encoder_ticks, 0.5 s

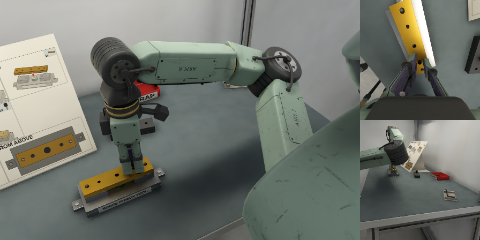R joints 44 102 -63 121 -65 107 -161, 572 116 70, 0 0 -100, 90 -44 0, 16. Torso joints 573. Base. Camera 113 305 587, 63 -44 -64, -58 -81 -2
2544,3205,1334,3419,1305,3261,219,16,573,0,0,2048

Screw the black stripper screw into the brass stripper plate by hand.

2543,3202,1335,3420,1303,3264,202,0,573,0,0,2048
